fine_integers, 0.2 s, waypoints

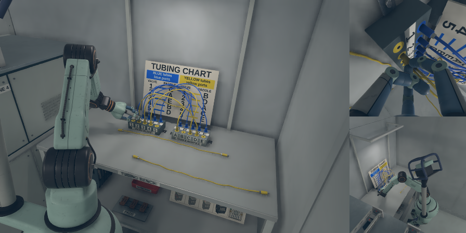R 555 60 71, 47 -68 -56, 34 -45 83, 17, tips 0 28 101, 8 7 143, -8 6 144. Base. Camera -447 -423 712, 84 22 -49, 28 -96 4
55496,5987,7067,20820,6817,3364,1665,0,2791,10073,827,712,14285,-801,624,14355,0,0,0

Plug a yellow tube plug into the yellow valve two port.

55572,5869,6459,20893,6861,3315,241,0,2849,10163,-425,-117,13433,420,-125,13540,-7,7,-1
